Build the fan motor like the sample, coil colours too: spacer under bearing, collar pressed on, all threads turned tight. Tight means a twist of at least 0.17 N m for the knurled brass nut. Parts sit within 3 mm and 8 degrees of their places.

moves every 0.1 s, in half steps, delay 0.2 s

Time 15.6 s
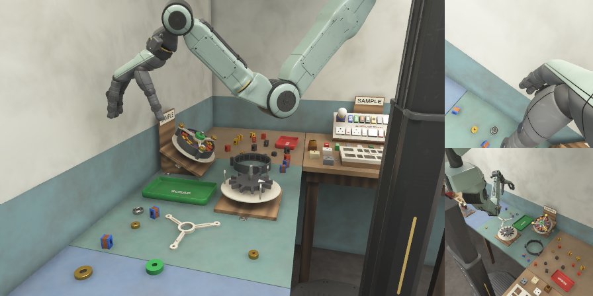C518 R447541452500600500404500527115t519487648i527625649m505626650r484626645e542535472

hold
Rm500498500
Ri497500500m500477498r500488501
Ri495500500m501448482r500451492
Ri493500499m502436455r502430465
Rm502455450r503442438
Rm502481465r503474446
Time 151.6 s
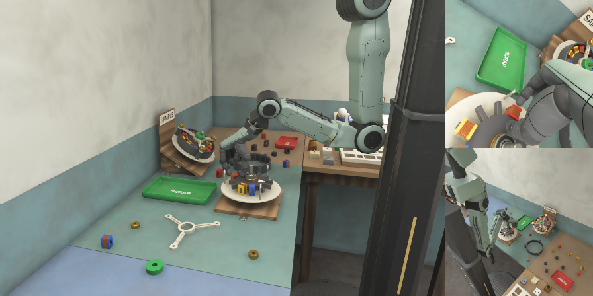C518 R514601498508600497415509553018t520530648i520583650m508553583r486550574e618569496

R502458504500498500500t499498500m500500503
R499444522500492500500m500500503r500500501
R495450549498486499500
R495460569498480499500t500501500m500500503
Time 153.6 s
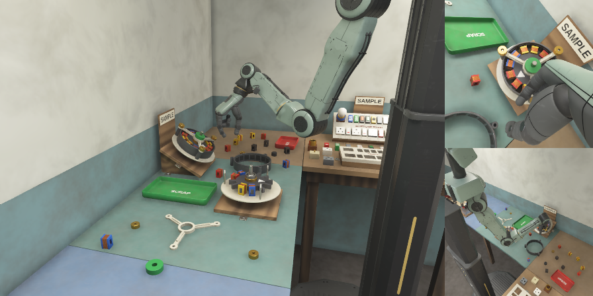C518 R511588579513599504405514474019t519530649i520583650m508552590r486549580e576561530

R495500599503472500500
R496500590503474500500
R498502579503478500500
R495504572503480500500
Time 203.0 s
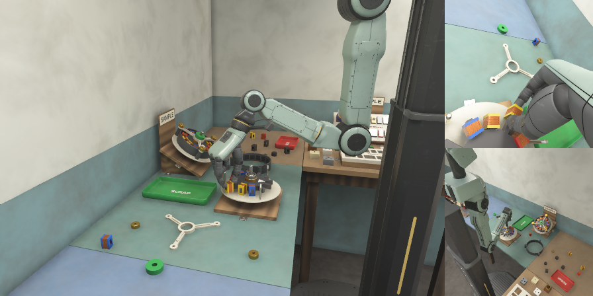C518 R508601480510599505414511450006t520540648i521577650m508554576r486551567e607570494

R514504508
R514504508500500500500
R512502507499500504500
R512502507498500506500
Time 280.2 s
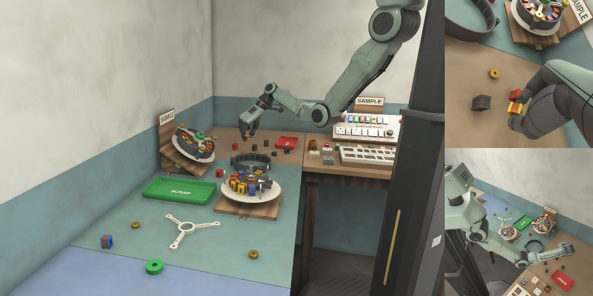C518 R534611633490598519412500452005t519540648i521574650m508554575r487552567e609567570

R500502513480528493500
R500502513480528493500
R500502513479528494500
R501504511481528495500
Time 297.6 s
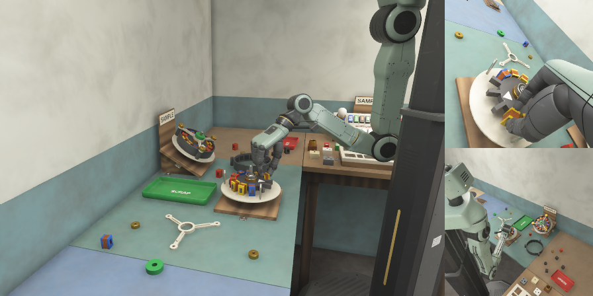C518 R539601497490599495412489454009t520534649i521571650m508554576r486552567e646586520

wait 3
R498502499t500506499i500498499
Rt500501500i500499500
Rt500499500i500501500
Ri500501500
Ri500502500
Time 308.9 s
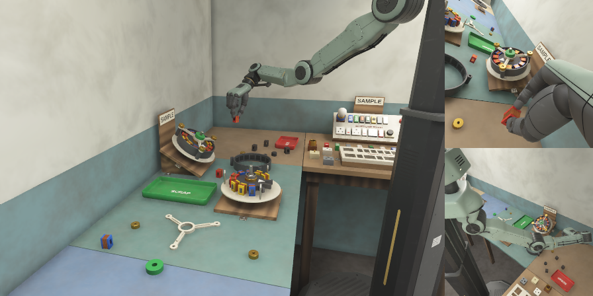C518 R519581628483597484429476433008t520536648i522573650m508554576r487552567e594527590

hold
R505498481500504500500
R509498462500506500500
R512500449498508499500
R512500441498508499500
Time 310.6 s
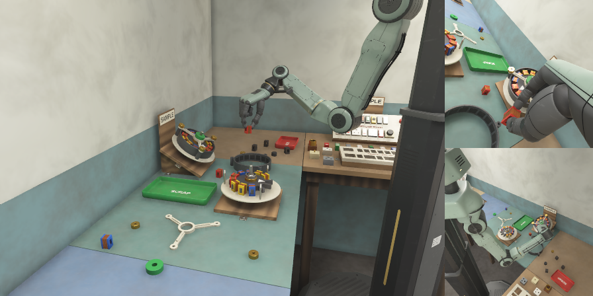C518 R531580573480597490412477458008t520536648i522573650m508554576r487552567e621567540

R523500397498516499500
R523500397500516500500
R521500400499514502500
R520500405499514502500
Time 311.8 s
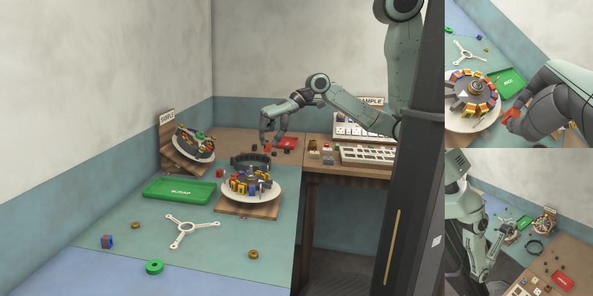C518 R544580512477597498403477489008t520536648i522573650m508554576r487552567e664568519

R512510441498508499500
R512516441497508500500
R512528441499508502500
R512540451500506500500
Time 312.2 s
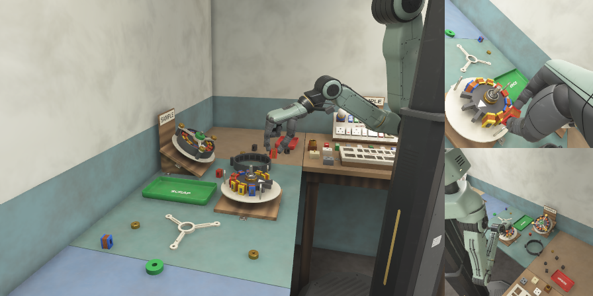C518 R547582499477597499403477496008t520536648i522573650m508554576r487552567e665567528

R507548470498504499500
R504550485
R501546496
R500542500500500500500
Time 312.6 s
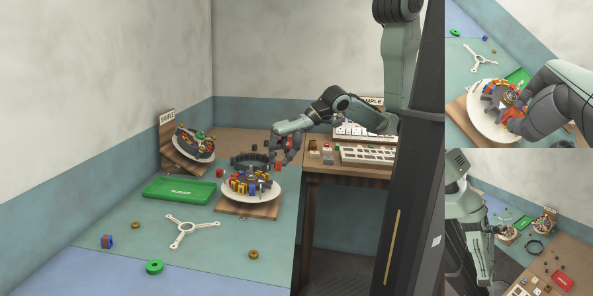C518 R549591490477597500403477500008t520536648i522573650m508554576r487552567e665567533

R500538500
R501530498
hold
hold
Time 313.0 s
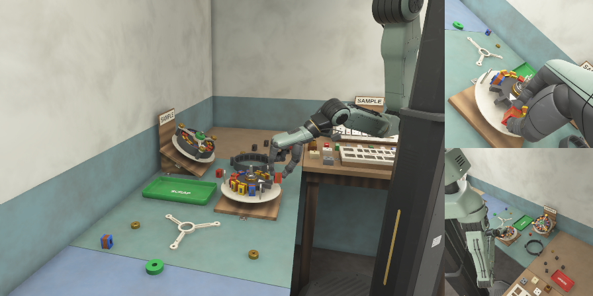C518 R549600490477597500403477501008t520536648i522573650m508554576r487552567e667566534

hold
hold
R499502502501502498500
R493504502503504492500
R489504501503504490500
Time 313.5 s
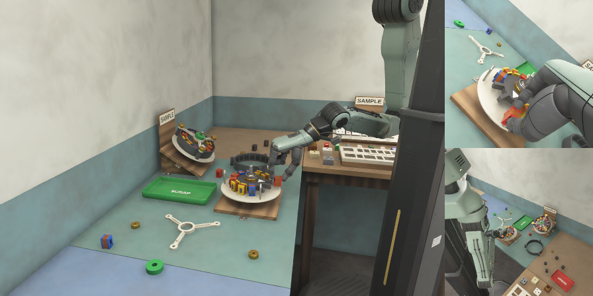C518 R549601490477597500403477501008t520536648i522573650m508554576r487552567e667566534

R490502500
R493502500
R492502501i501494499
R490502500
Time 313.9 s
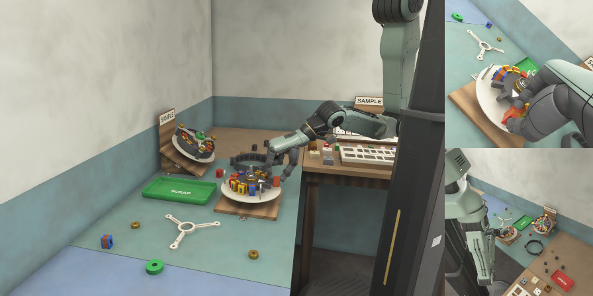C518 R547602490482598502402482503008t520536648i522572650m508554576r487552567e663567531

R487502500
R487502500
R487502500500502497500
R487502500
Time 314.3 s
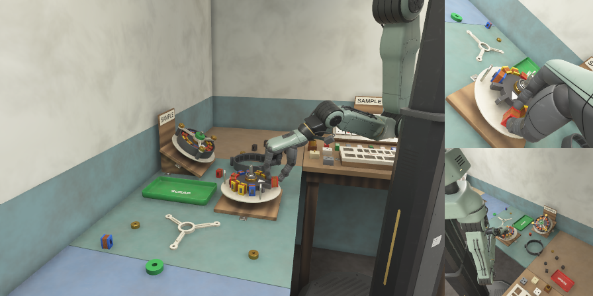C518 R545602490482598502402482502009t520535648i522572650m508554576r487552567e661568530

R486502502501500496500
R487500500501500496500
R487502500500500497500
R486502502500500497500i500497499
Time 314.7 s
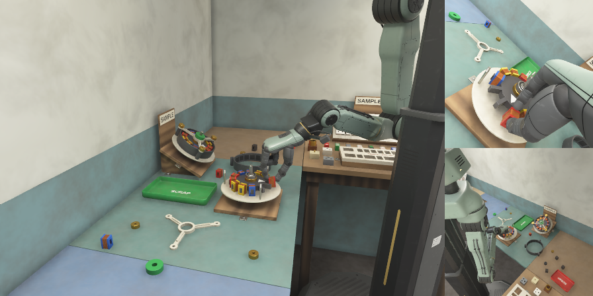C518 R543601490484599502401484503009t520534649i522570650m508554576r487552567e658569528

R487500500499500492500
R490500500501500488500
R493500500500500493500
hold
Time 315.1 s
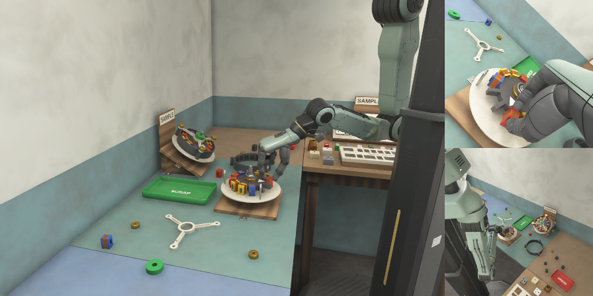C518 R540601490488599501401488503009t520535649i522571650m508554576r487552567e653570525

hold
R500500500
hold
hold
hold
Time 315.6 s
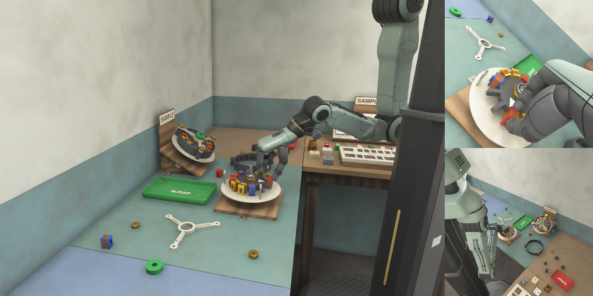C518 R540601490490600501401490503009t520535649i522571650m508554576r487552567e653570525

R500500500
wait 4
R497500500t500503499i500498499
R497502500t500499500i500501500
R497502500
Ri500502500
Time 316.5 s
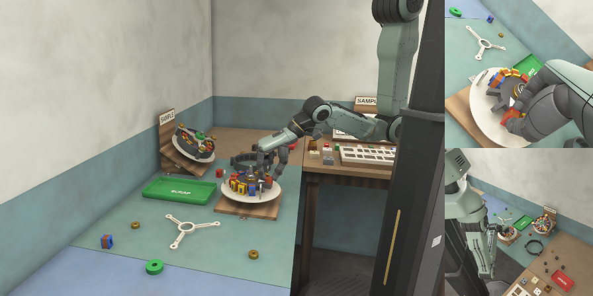C518 R540601490490600501401490503009t520534649i522571650m508554576r487552567e653570525

Rt500500499
Rt500498500i499504501
Rt500495500i499510501m500500502r500499502
Rt500494500i498513500m500499506r500497507
Rt500497500i498512500m500497507r500497508
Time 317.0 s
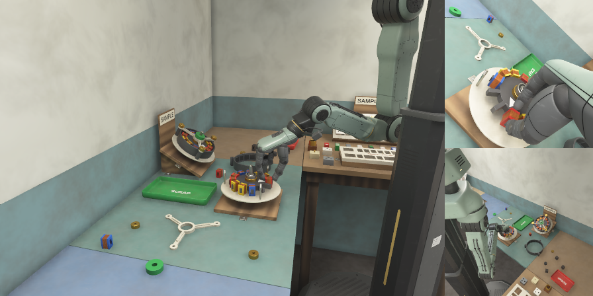C518 R540601490490600501401490503015t520531649i521575650m508554576r487552568e653570525

Rt499500500i498511500m500499508r500498508
Rt499502500m499501505r500499505
Ri498509501m499501505r500500504
hold
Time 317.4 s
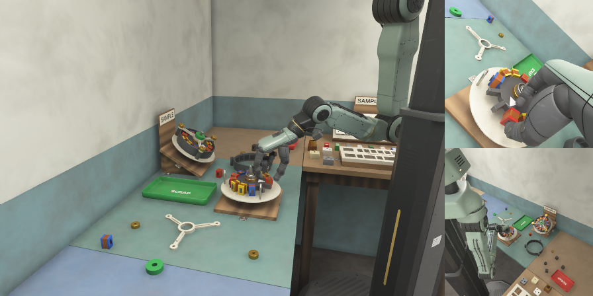C518 R541601490490600501401490503020t520528649i520581649m508552585r487549577e653570525

R494500501t500501500m500500503
R494480505
R495456514501502498500
R494452544500508497500i499505501
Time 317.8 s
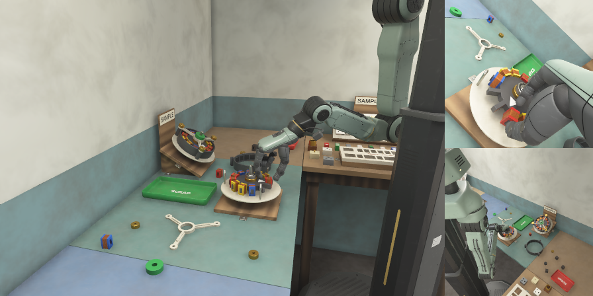C518 R541601491490600501401490503020t519529649i520584650m508552588r487549580e653570525

R494464581499516494500i500498500
R495480602499518494500i501494500
R496490608499518494500i501493499
R494496609499520494500
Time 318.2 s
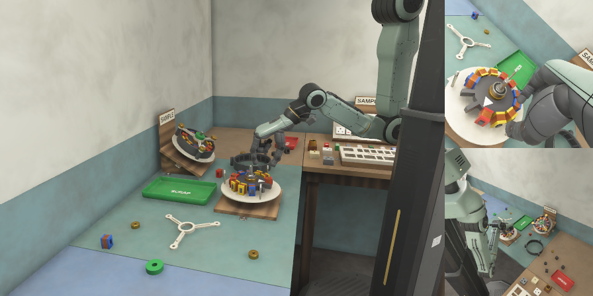C518 R539592506493600501401493513021t519530649i519587650m508552589r487549580e651570522

R493498608499520494500i500498500
R493500608499520494500
R494500606501520496500
R496500588501516496500
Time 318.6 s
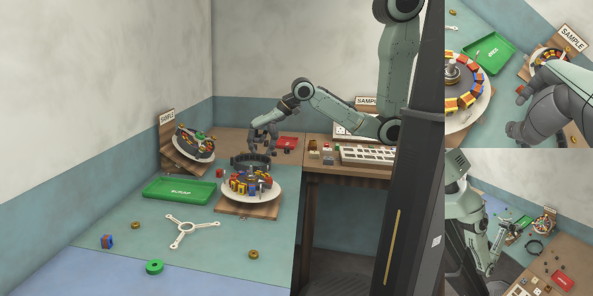C518 R538591530498600500404498527019t519530649i520583650m508552589r487549580e648570519

R497500563501512496500
R498500536
R499500512503502500500
hold
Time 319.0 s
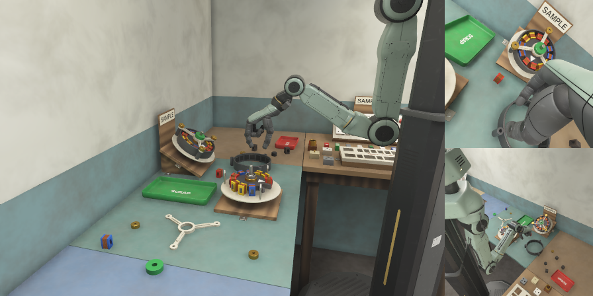C518 R538591545500600499406500535019t519530649i520583650m508552589r487549580e643571519

R500500500
hold
B500500497
B500500490
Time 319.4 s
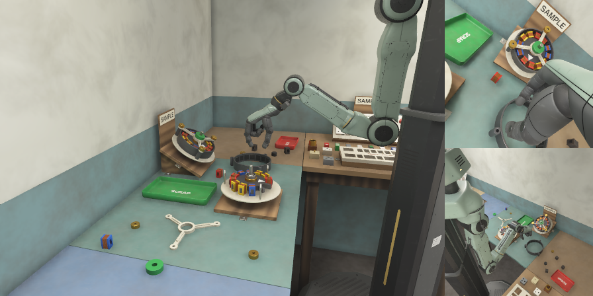C518 R538591545500600500407500536019t519530649i520583650m508552589r487549580e643571519

B500500481
B500500472
B500500465
R502500501 B500500458
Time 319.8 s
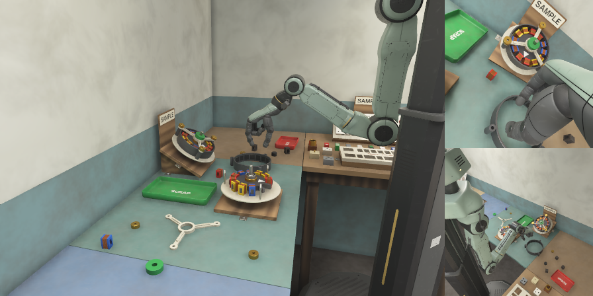C518 R540591551500600500409500541019t519530649i520583650m508552589r487549580e643571519

B500500452
B500500447
B500500442
B500500439
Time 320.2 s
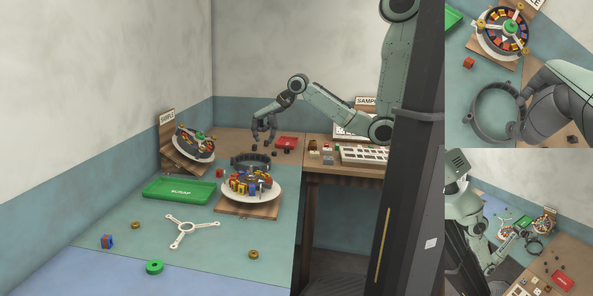C518 R548591566500600500415500553019t519530649i520583650m508552589r487549580e646571520

R502500501500502500500 B500500437
B500500435
R500500500 B500500435
B500500436
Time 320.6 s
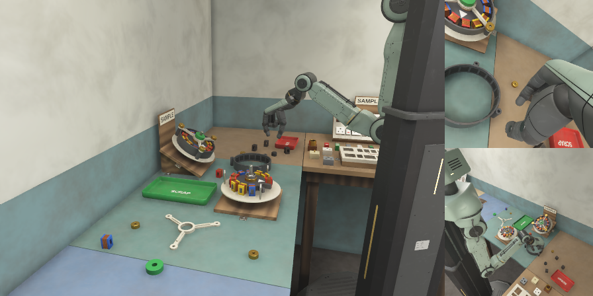C518 R561591582500600500426500567019t519530649i520583650m508552589r487549580e649571520

B500500438
B500500440
B500500444
B500500450
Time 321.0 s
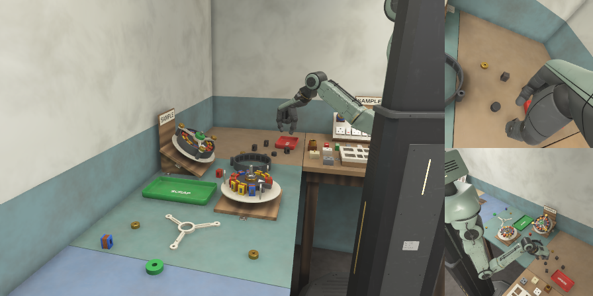C518 R580591600500600500443500582019t519530649i520583650m508552589r487549580e653571520

B500500456
B500500462
B500500470
R498500499 B500500478
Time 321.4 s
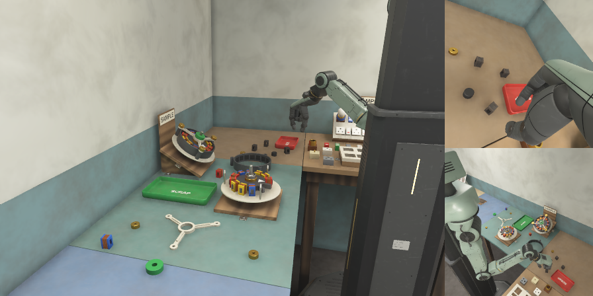C518 R595591609500600500455500589019t519530649i520583650m508552589r487549580e655571519

B500500486
R498500499500498500500 B500500494
B495500499
B485500500
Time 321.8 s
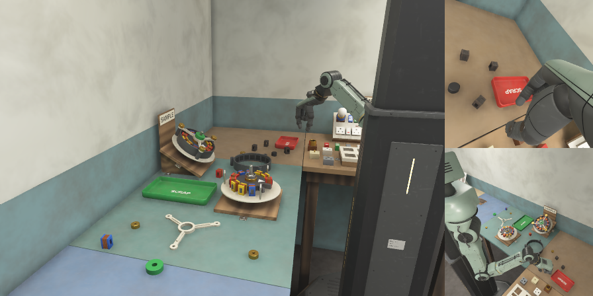C518 R600591611500600500459500591019t519530649i520583650m508552589r487549580e656571519

B473500500
R498496493 B463500500
B455500500
B449500500
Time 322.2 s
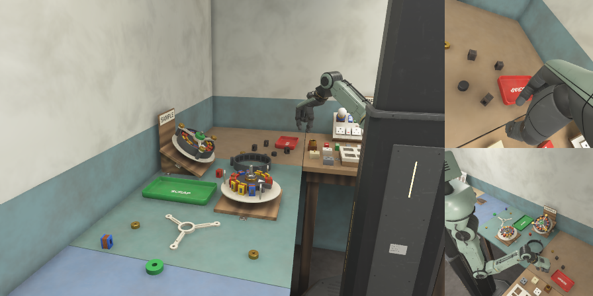C518 R598592603500600499458500591019t519530649i520583650m508552589r487549580e655571513

B446500499
B444500499
B445500499
B448500500
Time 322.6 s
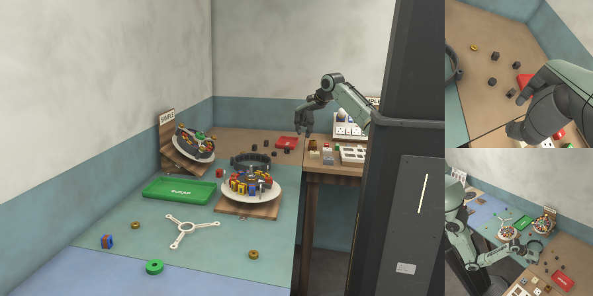C518 R591591578500600500459500591019t519530649i520583650m508552589r487549580e647571486

B454500500
B461500500
B471500499
B482500500
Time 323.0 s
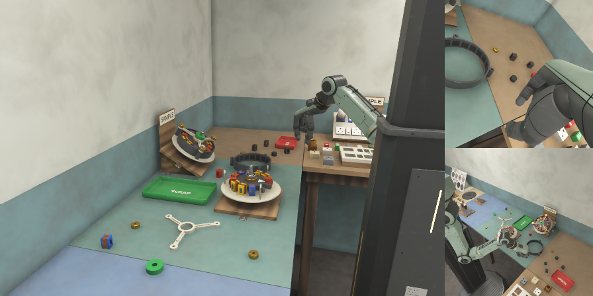C518 R585591557500600500459500591019t519530649i520583650m508552589r487549580e642571466

B493500501
B499500507
B501500518
B500500531
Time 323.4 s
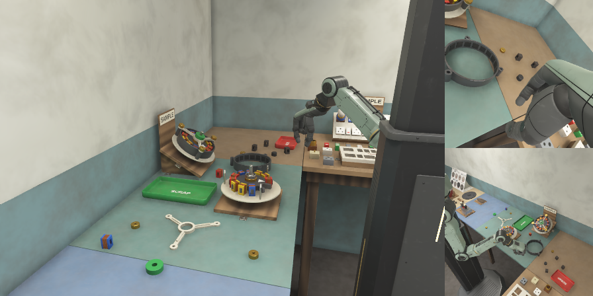C518 R584591553500600500458500591019t519530649i520583650m508552589r487549580e640571461

B500500542
R497500498 B500500550
R498500499 B500500556
B500500558
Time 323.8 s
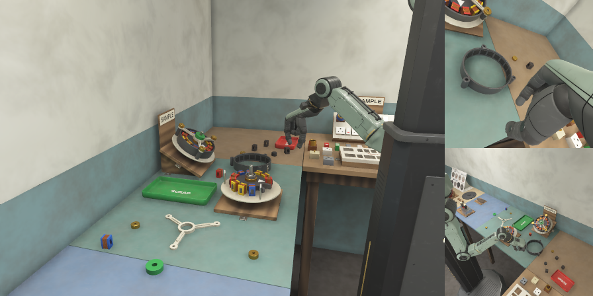C518 R570591546500600500447500585019t519530649i520583650m508552589r487549580e638571462

R500500500 B500500558
B500500554
B500500548
B500500539
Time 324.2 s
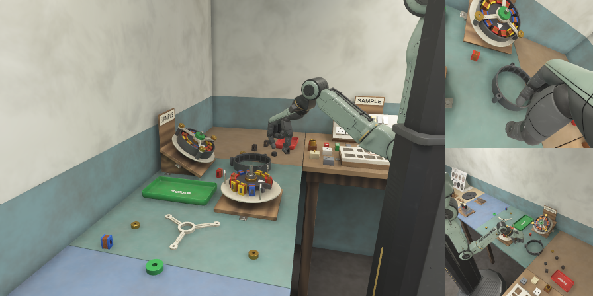C518 R553591533500600500433500575019t519530649i520583650m508552589r487549580e635571462

B500500528
R502500501 B500500515
R502500501
hold
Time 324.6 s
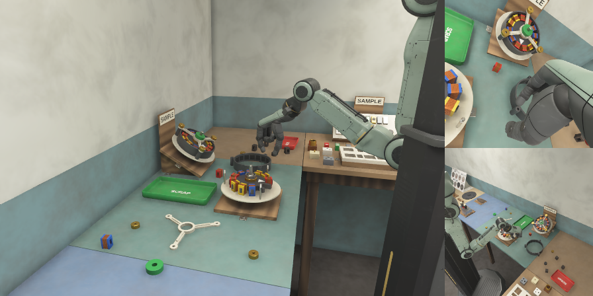C518 R546591526500600500427500568019t519530649i520583650m508552589r487549580e633571462

hold
hold
hold
R490498503502508501500
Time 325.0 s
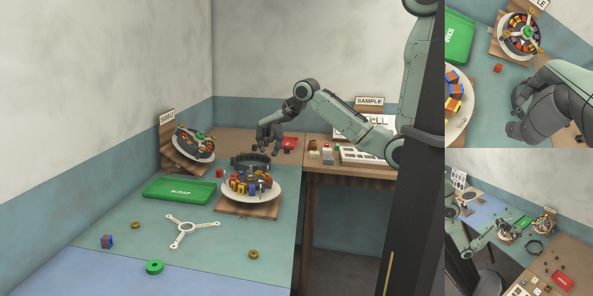C518 R546591526500600500427500568019t519530649i520583650m508552589r487549580e633571462

R478496506503518502500
R467492510503526502500
R460490512505532504500
R459492514505534504500
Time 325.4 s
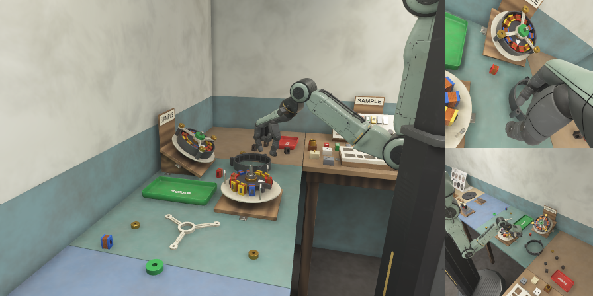C518 R542590527499600502436498577019t519530649i520583650m508552589r487549580e631571465

R459492511505534504500
R459490511506534502500
R459490511506534502500
R457490513506534502500
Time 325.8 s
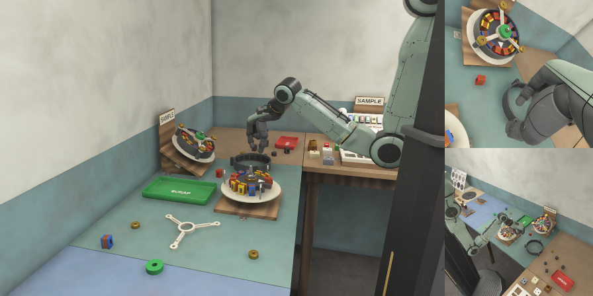C518 R532589530497600506458494591019t519530649i520583650m508552589r487549580e621570469

R457492513506534502500
R457492513506534502500
R459490511507534500500
R459490511507534500500
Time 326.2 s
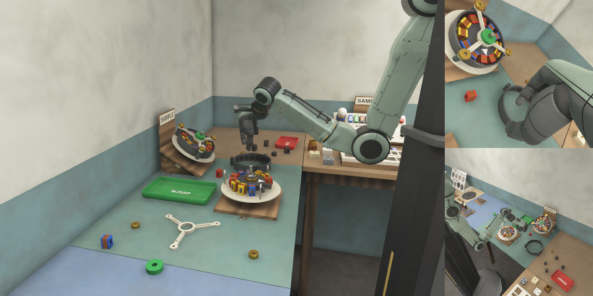C518 R523587534498599511484489598019t519530649i520583650m508552589r487549580e608568472

R457492513506532499500
R457492513506532499500
R457490513506534499500
R457490513506534499500
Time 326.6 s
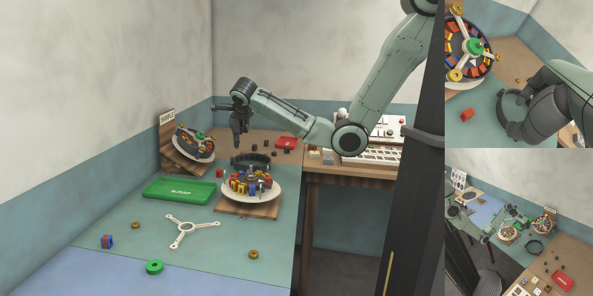C518 R514585537502599516510484598019t519530649i520583650m508552589r487549580e592562475

R456490512506534499500
R457490513507534498500
R460492512507532498500
R467494510504524498500
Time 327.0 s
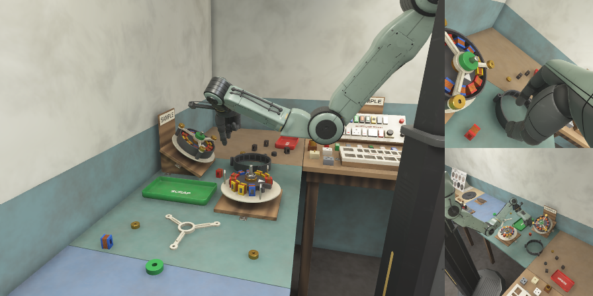C518 R504583540508598520535479591019t519530649i520583650m508552589r487549580e575553478

R477494507501516498500
R489494504500508500500
hold
R503500500
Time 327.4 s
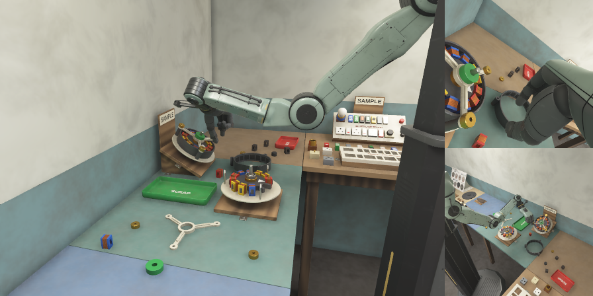C518 R499581541512597520547477585019t519530649i520583650m508552589r487549580e565544481

hold
hold
hold
R500528500
R500556503
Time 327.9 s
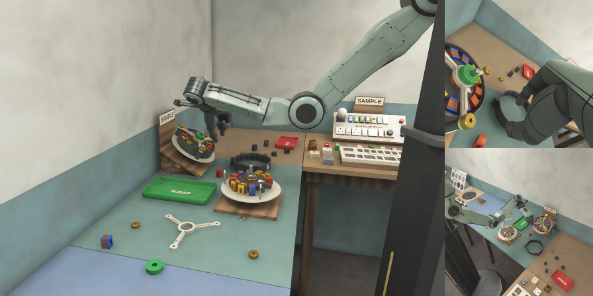C518 R499581541511597520547477585019t519530649i520583650m508552589r487549580e565545481

R500576503502498501500
R500584503502496501500
R500586503500496500500
R500580503500496500500
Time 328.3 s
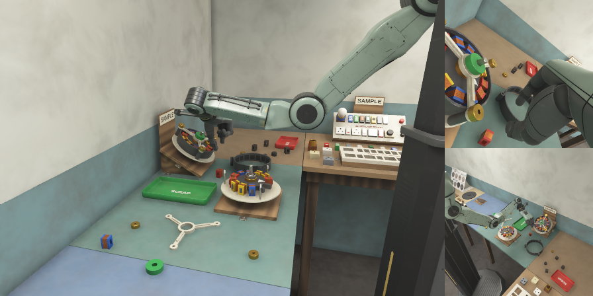C518 R499592542511597521547477585019t519530649i520583650m508552589r487549580e566545481

R500568500
R500554500
R500540500
R500528500
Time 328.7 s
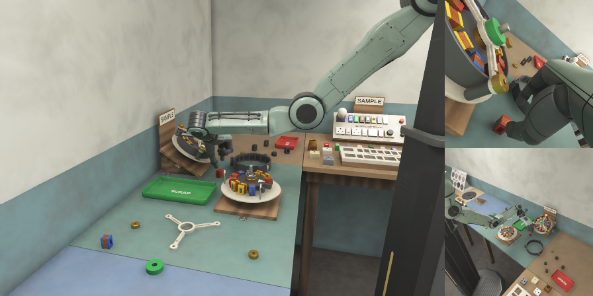C518 R499611542511597521544476586019t519530649i520583650m508552589r487549580e564544481

R500514500
R500504500
hold
hold
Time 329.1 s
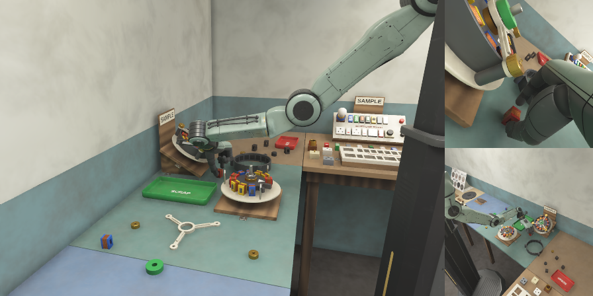C518 R499617542511597521544476586019t519530649i520583650m508552589r487549580e563543481

Rt500503500i500496500
Rt500504500i500494500
Rt500504500i500494500
Rt500504500i501494500
Rt500504500i501494500
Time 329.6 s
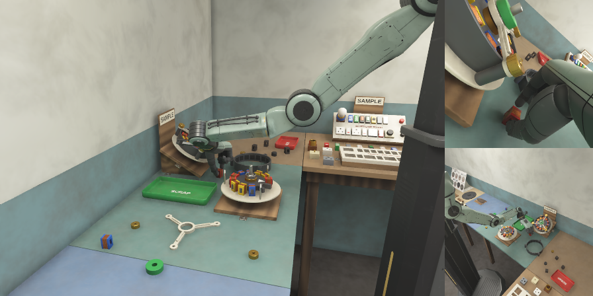C518 R499617542511597521544476586013t519533649i520578650m508552589r487549580e563543481

Rt500504500i501494500
Rt500499500i500498500
Rt500504499i500495498m500500499r500500499
Rt501507498i501492497m500500496r500500496
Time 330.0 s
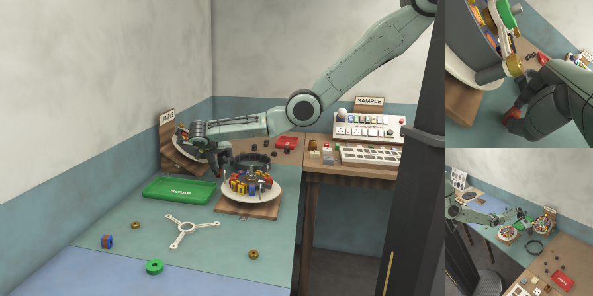C518 R499616542511597521544476586009t519535649i521574651m508552589r487549580e563543481

Rt501508498
R500494500t501509498i501493498m500500496r500500496
R500486500m500500496r500500497
R500464500m500500496r500500497
